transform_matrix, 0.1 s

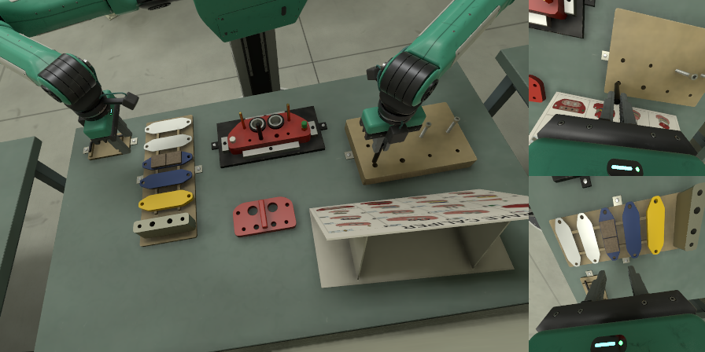R 408 -418 954, 0 0 -100, 99 -12 0, 41. L 604 164 926, 1 0 -100, 12 99 1, 11. Base. Camera 918 -126 1541, -46 2 -89, 25 96 -11
right matrix: 0.120 0.993 0.001 0.408 0.993 -0.120 -0.001 -0.418 -0.001 0.001 -1.000 0.954; gripper: 0.041
left matrix: -0.993 0.119 0.005 0.604 0.119 0.993 0.005 0.164 -0.005 0.005 -1.000 0.926; gripper: 0.011
base: 0.000 0.000 0.000

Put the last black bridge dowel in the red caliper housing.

right matrix: 0.120 0.993 0.001 0.409 0.993 -0.120 -0.001 -0.418 -0.001 0.001 -1.000 0.954
left matrix: -0.993 0.120 0.004 0.580 0.120 0.993 0.004 0.132 -0.004 0.005 -1.000 0.940; gripper: 0.000
